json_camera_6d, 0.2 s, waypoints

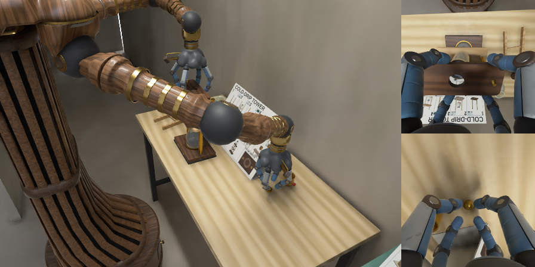R 291 203 1219, -1 81 58, -80 -35 48, 41, tips 0 -30 179, 30 0 179, 0 30 179, -30 0 179. L -40 -209 1314, -1 82 57, -93 -21 29, 109, tips 0 66 179, 64 2 178, -3 -63 178, -64 -2 178. Base. Camera 1642, 0 -82 -58
{"right": {"position": [0.291, 0.203, 1.219], "rotation": [-0.594, 0.463, -0.658, -0.804, -0.350, 0.480], "gripper": 0.041, "thumb": [0.000, -0.030, 0.179], "index": [0.030, 0.000, 0.179], "middle": [0.000, 0.030, 0.179], "ring": [-0.030, 0.000, 0.179]}, "left": {"position": [-0.040, -0.209, 1.314], "rotation": [-0.359, 0.532, -0.767, -0.933, -0.212, 0.290], "gripper": 0.109, "thumb": [0.000, 0.066, 0.179], "index": [0.064, 0.002, 0.178], "middle": [-0.003, -0.063, 0.178], "ring": [-0.064, -0.002, 0.178]}, "base": [0.000, 0.000, 0.000]}

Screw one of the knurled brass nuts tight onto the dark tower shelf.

{"right": {"position": [0.292, 0.224, 1.232], "rotation": [-0.594, 0.462, -0.658, -0.804, -0.350, 0.481], "gripper": 0.041, "thumb": [0.000, -0.030, 0.179], "index": [0.030, 0.000, 0.179], "middle": [0.000, 0.031, 0.179], "ring": [-0.030, 0.000, 0.179]}, "left": {"position": [-0.040, -0.209, 1.314], "rotation": [-0.365, 0.536, -0.761, -0.931, -0.217, 0.294], "gripper": 0.110, "thumb": [0.000, 0.067, 0.179], "index": [0.066, 0.002, 0.178], "middle": [-0.003, -0.064, 0.178], "ring": [-0.065, -0.003, 0.178]}, "base": [0.000, 0.000, 0.001]}
